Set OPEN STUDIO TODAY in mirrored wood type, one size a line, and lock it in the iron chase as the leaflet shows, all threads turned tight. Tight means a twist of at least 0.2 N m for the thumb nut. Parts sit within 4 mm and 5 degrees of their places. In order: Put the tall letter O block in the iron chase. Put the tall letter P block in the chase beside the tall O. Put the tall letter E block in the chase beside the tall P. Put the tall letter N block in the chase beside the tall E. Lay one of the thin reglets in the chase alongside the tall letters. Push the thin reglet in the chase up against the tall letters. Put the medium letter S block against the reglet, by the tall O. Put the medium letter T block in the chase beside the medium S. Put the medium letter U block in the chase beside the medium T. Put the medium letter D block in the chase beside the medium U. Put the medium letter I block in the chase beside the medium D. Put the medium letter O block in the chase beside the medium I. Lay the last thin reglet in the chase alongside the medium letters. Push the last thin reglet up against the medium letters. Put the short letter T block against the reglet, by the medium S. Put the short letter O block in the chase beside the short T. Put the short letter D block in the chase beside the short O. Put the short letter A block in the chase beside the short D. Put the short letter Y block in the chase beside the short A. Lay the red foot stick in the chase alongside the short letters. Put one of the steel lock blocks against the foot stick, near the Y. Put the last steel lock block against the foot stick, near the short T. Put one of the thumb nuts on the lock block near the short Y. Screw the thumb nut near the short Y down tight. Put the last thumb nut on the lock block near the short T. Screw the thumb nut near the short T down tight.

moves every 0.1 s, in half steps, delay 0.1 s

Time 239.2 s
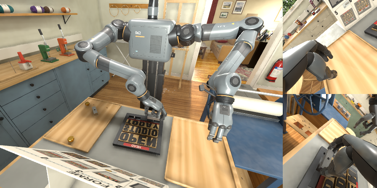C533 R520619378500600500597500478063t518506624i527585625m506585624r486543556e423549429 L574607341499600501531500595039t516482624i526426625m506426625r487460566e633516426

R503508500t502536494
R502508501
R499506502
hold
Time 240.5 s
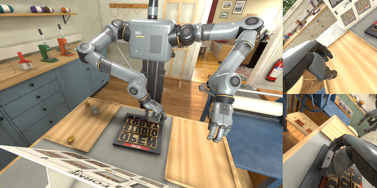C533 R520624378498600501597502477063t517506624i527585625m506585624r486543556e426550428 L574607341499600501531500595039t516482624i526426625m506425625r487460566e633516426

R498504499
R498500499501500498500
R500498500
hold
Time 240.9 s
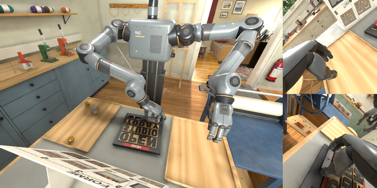C533 R520625378501600503597499477063t517506624i527585625m506585624r486543556e425551429 L574607341499600501531500595039t516482624i526426625m506426625r487460566e633516426

R502500501t502527497i499486499m500486498
Rt501509500i500495500m500495500
Rt500499500i500501500m500501500
Rt500499500
Rt500499500i500502500m500502500
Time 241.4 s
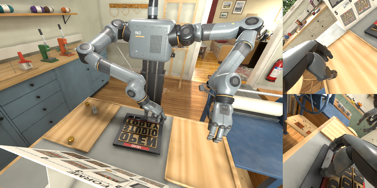C533 R520625378501600503597499477065t517504623i527586625m506585625r486543556e425551429 L574607341499600501531500595039t516482624i526426625m506425625r487460566e633516426

Rt500499500i500503500m500503500
Rt500495500i501506500m500506500r500499502
Rm500509500r500499505
Rt500498500m500508500r500499505
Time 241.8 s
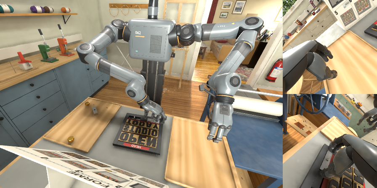C533 R520625378501600503597499477071t517502623i527590625m506589624r486543557e425551429 L574607341499600501531500595039t516482624i526426625m506426625r487460566e633516426

Rm500506500r500499505
R500496500t500501500r500499505
R500484500r500499504
R497470500500498500500m500497500r500499503
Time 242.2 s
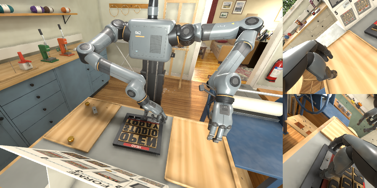C533 R520625378501600503597499477079t517500623i528592625m506597624r487541563e425551429 L574607341499600501531500595039t516482624i526426625m506426625r487460566e633516426

R486460502500492500500m500496500
R472458507500482500500
R455470511500468500500m500498500
R437488518502452501500
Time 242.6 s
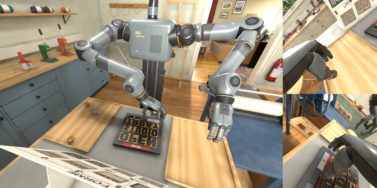C533 R517617379501600502599499484077t517500623i528592625m506594624r487540566e422547429 L574607341499600501531500595039t516482624i526426625m506426625r487460566e633516426

R415498522502436501500
R398500527500424500500
R390498528500418500500
R386500530500416500500e487490508
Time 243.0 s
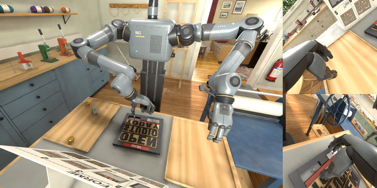C533 R500615383500600501596500528076t517500623i528592625m506593624r487540566e417545433 L574607341499600501531500595039t516482624i526426625m506425625r487460566e633516426

R386500530502416501500e489486505
R386500530502416501500e489484505
R387500529502416501500e487484508
R384500529502416501500e483484513
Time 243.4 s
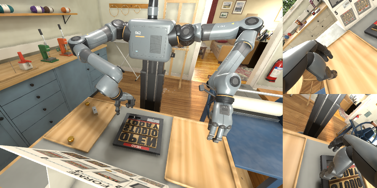C533 R476615389500600499562501578076t517500623i528592625m506593624r487540566e413543435 L574607341499600501531500595039t516482624i526426625m506426625r487460566e633516426

R386500530502416501500e480484517
R387500529502416501500e476476519
R390502528502418501500
R395502527502424501500
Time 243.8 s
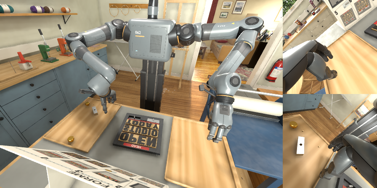C533 R452615395501600499505501600076t517500623i528592625m506593624r487540566e408539439 L574607341499600501531500595039t516482624i526426625m506425625r487460566e633516426

R415508524500438503500
R436516520500452503500
R460526510502470501500
R479532505502486501500
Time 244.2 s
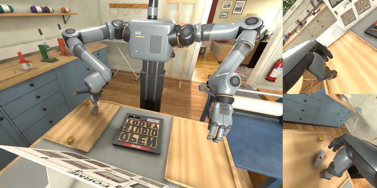C533 R435616399501600499463501593076t517500623i528592625m506593624r487540566e402536446 L574607341499600501531500595039t516482624i526426625m506426625r487460566e633516426

R494522501
hold
hold
hold
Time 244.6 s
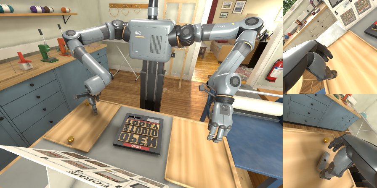C533 R431621400500600500453500589076t517500623i528592625m506593624r487540566e402537447 L574607341499600501531500595039t516482624i526426625m506425625r487460566e633516426

R499512502
R499524502
R500530500
R501526498
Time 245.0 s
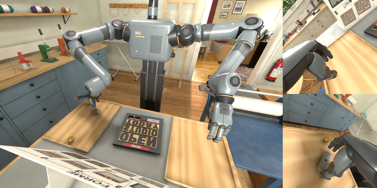C533 R431624400500600500454500589076t517500623i528592625m506593624r487540566e403539446 L574607341499600501531500595039t516482624i526426625m506426625r487460566e633516427

R500516500
hold
hold
hold
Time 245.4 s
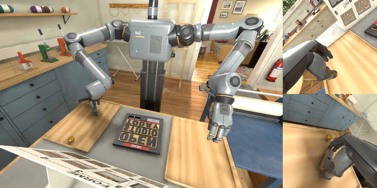C533 R431628400500600500454500589076t517500623i528592625m506593624r487540566e404541446 L574607341499600501531500595039t516482624i526426625m506426625r487460566e633516426

Rt500506500i499495500m500495500
hold
Rt500506500i499495500m500495500
Rt500505500i499495500m500495500
Rt500500501i500499500m500499500
Rt501513500i500494500m500495499r500500499
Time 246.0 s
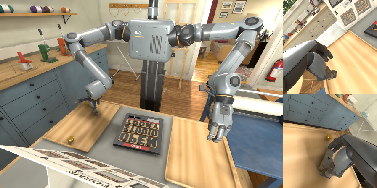C533 R431628400500600500454500589067t517504624i527588625m506588625r487540566e403541446 L574607341499600501531500595039t516482624i526426625m506426625r487460566e633516426

Rt501527498i499488500m500489499r500500497
Rt502537494i499482499m500484497
R500490500m500483497r500500497
R500474500t503535494i499481499m500482497r500500497
R503454500498502499500t504535494r500500497
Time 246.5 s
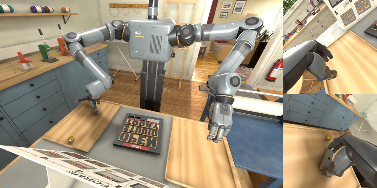C533 R431626400500600500454500589063t515508624i527587625m506587624r487540563e403540446 L574607341499600501531500595039t516482624i526426625m506425625r487460566e633516426

R508438499500508500500r500500497e492466504
R521444495500522500500e502472491
R540464490500540500500r500501497
R558486485500560500500
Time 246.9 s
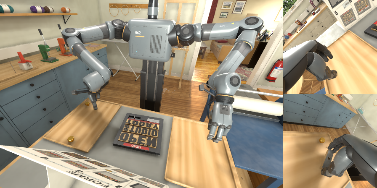C533 R434615399500600499464501593063t516508624i527587625m506587624r487540559e402535447 L574607341499600501531500595039t516482624i526426625m506425625r487460566e633516426

R573494479500576500500
R584498477501588498500r500501499
R588500478501594498500e513514485
R588500478500596500500
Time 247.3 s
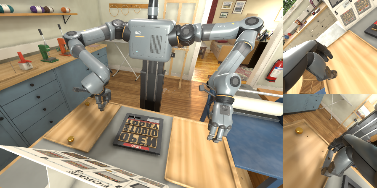C533 R450614395500600499522501598063t516508624i527587625m506587624r487542557e406538442 L574607341499600501531500595039t516482624i526426625m506425625r487460566e633516426

R588498478498594499500
R588498478500594497500
R588498478500594497500e489502515
R587498477498594499500t505535493r500501499
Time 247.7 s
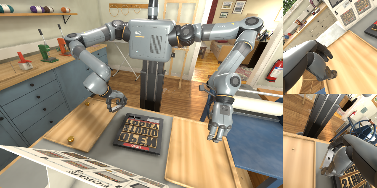C533 R469614390500600500580500560063t516508624i527587625m506587624r487542557e406541443 L574607341499600501531500595039t516482624i526426625m506426625r487460566e633516427

R587500477498594499500
R581502480497586498500
R569504484497574498500
R551510488497552498500e502498497
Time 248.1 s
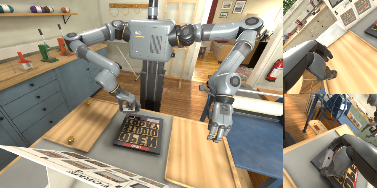C533 R487614386499600500600501499063t517508624i527587625m506587624r486543556e404540445 L574607341499600501531500595039t516482624i526426625m506425625r487460566e633516426

R532524494497530498500e505508496
R515524496497514498500e503510500
R504514501498506499500
hold
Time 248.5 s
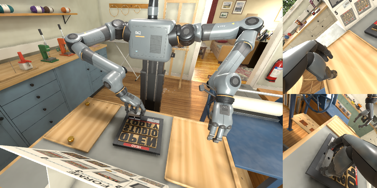C533 R493619384501600500598499478063t517508624i527587625m506587624r486543556e405541444 L574607341499600501531500595039t516482624i526426625m506426625r487460566e633516426

hold
hold
R500502500501498498500
R501506498
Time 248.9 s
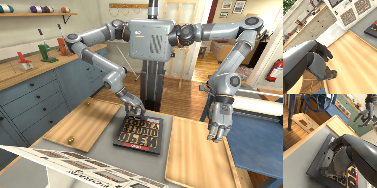C533 R493619385501600500598499478063t517508624i527587625m506587624r486543556e405542444 L574607341499600501531500595039t516482624i526426625m506426625r487460566e633516426

R501508498
R500508500
hold
hold
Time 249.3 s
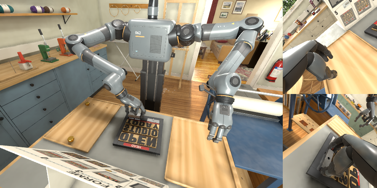C533 R493621384501600500598499479063t517508624i527587625m506587624r486543556e406543443 L574607341499600501531500595039t516482624i526426625m506426625r487460566e633516426

hold
R500508500499500504500
R500514500498500509500
R502514501
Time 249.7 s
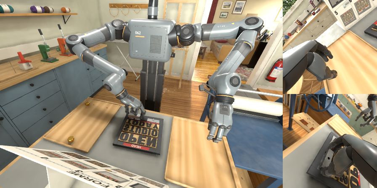C533 R493622384499600500598501479063t517508624i527587625m506587624r486543556e406543443 L574607341499600501531500595039t516482624i526426625m506425625r487460566e633516426

R502510501500500500500
R499508502504500495500
R497508500506500492500t502535494
hold
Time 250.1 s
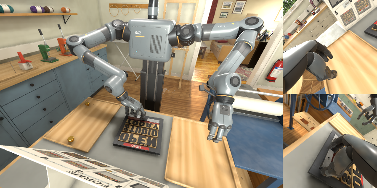C533 R493625384500600501598501479063t517508624i527587625m506587624r486543556e407544443 L574607341499600501531500595039t516482624i526426625m506426625r487460566e633516426

hold
hold
R500500500t502518499i499490500m500491499
Rt501500500i500500501m500499500
Rt500499500i500501500m500501500
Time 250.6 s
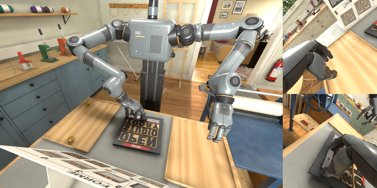C533 R493625384501600502598499479064t516507624i527587625m506587624r486543556e407545443 L574607341499600501531500595039t516482624i526426625m506426625r487460566e633516426

Rt500499500i500502500m500502500
Rt500499500i500502500m500503500
Rt500498500i500503500m500503500
Rt500492499i501507499m500508500r500498504
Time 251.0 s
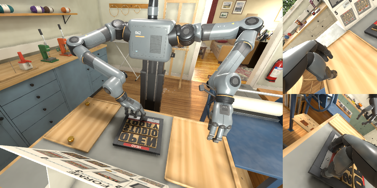C533 R493625384501600502598499479068t517505624i527589625m506589624r486543556e407545443 L574607341499600501531500595039t516482624i526426625m506426625r487460566e633516426

Rt500494499i500505499r500497506
Rt500497500i500502500m500506500r500498507
Ri500499500m500504500r500499506
R500490500t500501500i500498500m500501500r500500504
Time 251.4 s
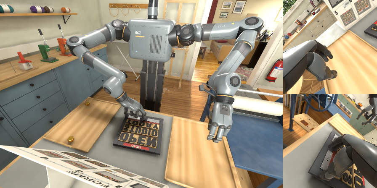C533 R493625384501600502598499479080t516499623i528594625m506597624r487540563e407545443 L574607341499600501531500595039t516482624i526426625m506425625r487460566e633516426

R500474500t500501500r500500503
R500452500t500501500m500497500
R500430500m500496500
R492426501500502500500m500496500e483458510
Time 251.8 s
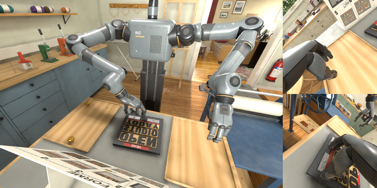C533 R493618384501600502598499479078t517500623i528593625m506596624r487540566e406543443 L574607341499600501531500595039t516482624i526426625m506426625r487460566e633516426

R476440502500504500500e480460517
R456460502500508500500
R435480504500512500500
R414494506500518500500
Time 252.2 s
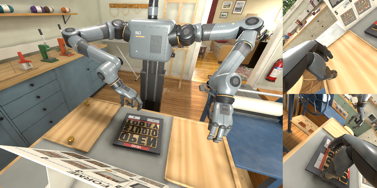C533 R486606385501600502597499475076t517500623i528593625m506593624r487540566e402535447 L575607341499600501531500595039t516482624i526426625m506425625r487460566e633516426

R395500507500522500500
R385500508500522500500
R382500508499524502500e475468568
R384500506499524502500
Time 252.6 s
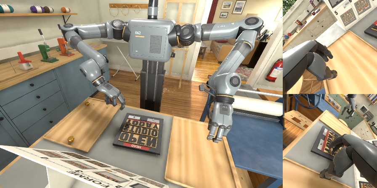C533 R463606386502600501591499459076t517500623i528593625m506593624r487540566e394531462 L574607341499600501531500595039t516482624i526426625m506425625r487460566e633516426

R384500506499524502500
R391500507500522503500
R404500506500520503500
R425500504500514500500
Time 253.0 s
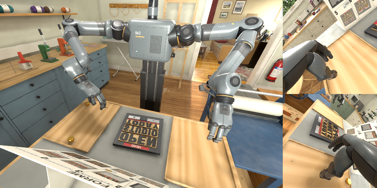C533 R439606387501600500583499444076t517500623i528593625m506593624r487540566e390525475 L574607341499600501531500595039t516482624i526426625m506425625r487460566e633516426

R446502503500510500500
R467502501
R487500501
R497500500500502500500
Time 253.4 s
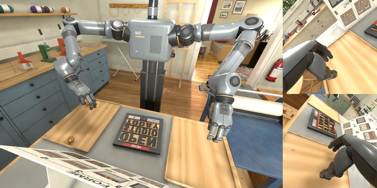C533 R428606387501600499579499439076t517500623i528593625m506593624r487540566e390524480 L574607341499600501531500595039t516482624i526426625m506426625r487460566e633516426

hold
hold
R500498500 L500498500
hold
Re502502501 Le499504504
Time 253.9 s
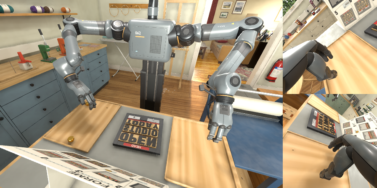C533 R428606387501600499579499438076t517500623i528593625m506593624r487540566e390523480 L574607341499600501531500595039t516482624i526426625m506425625r487460566e633516427

hold
R500498500e500516507 L500498500e500510510
Re500522510 Le502514511
Re500526510 Le501518513
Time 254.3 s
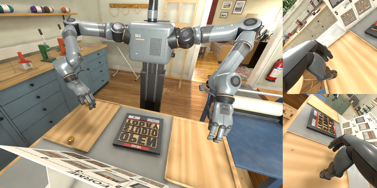C533 R428606387501600499579499438076t517500623i528593625m506593624r487540566e390525481 L574607341499600501531500595039t516482624i526426625m506426625r487460566e633517428

Re501522508 Le499514512
Re501524508 Le499518512
Re501524508 Le498520513
R500500500e502526507 Le498522513
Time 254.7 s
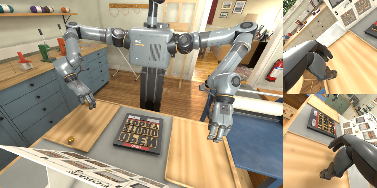C533 R429606387501600499579499439076t517500623i528593625m506593624r487540566e390530483 L574607341499600501531500595039t516482624i526426625m506426625r487460566e633521430

Re502526507 Le499520512
Re501522506 Le498516509
R498500499e500516503 Le500514507
R498502499e501512498 L499502502
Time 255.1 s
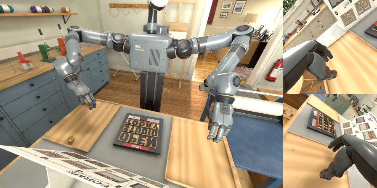C533 R429606387501600499579499439076t517500623i528593625m506593624r487540566e390535484 L574607341499600500531500595039t516482624i526426625m506425625r487460566e633525433

R500502500e501504498
Re500502500
hold
hold
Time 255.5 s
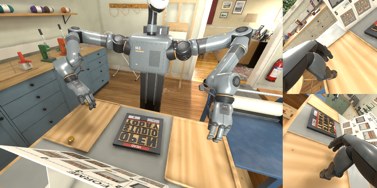C533 R428606387501600499579499439076t517500623i528593625m506593624r487540566e391537485 L574607341499600501531500595039t516482624i526426625m506425625r487460566e633527433

hold
R499502502t500502500i500499500m500499500
R493506512500498500500t500508500i499493500m500494500
R486510529500496500500t500513500i499488500m500488500
R473520554500490500500t500513500i499488500m500488500
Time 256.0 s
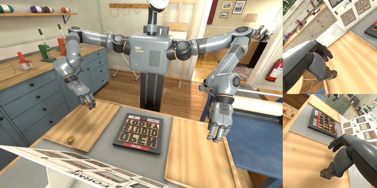C533 R428607389501600499580499439067t517505623i527588625m506589624r487540566e391537485 L574607341499600501531500595039t516482624i526426625m506426625r487460566e633527433

R460528578500486500500t500512500i499488500m500488500
R456532590500484500500t500506500i500497500
R455532588502486501500t501507500i500496500m500497500r500500499
R463532574502488501500t500499500m500499500r500500501
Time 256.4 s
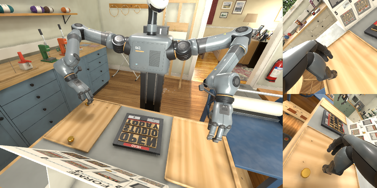C533 R419613405500600498585499447042t517518623i526577625m506576624r487540566e392533496 L574607341499600501531500595039t516482624i526426625m506425625r487460566e633527433

R473532557501490498500t500503500i500495500m500496500
R482532534501492498500t500507499m500496499r500500499
R490530517t501520496i499491498m500490497r500500497
R497518508t500499500i500499500m500500501r500500499
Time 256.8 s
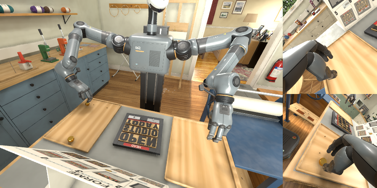C533 R413620416501600499588499453032t517523623i526572625m506572624r487540566e394530502 L574607341499600501531500595039t516482624i526426625m506426625r487460566e633527433

Rt500494501m500502501r500500501
Ri500504501
R500500500t500497501
R500502500
R500512500
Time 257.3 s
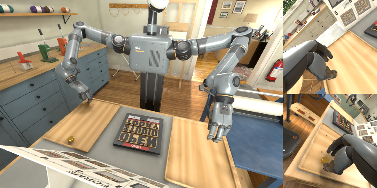C533 R413621416501600499588499453034t517522623i526572625m506572624r487540566e394531502 L574607341499600501531500595039t516482624i526426625m506426625r487460566e633527433

R500522500
R500528500
R500526500
R500516500
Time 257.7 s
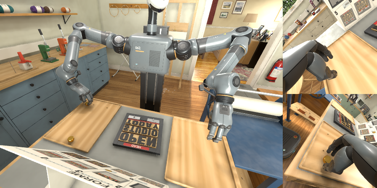C533 R413625416501600499588499453034t517522624i526572625m506572624r487540566e393532501 L574607341499600501531500595039t516482624i526426625m506426625r487460566e633527433

hold
hold
hold
Rt500506500i500495500m500496500
hold
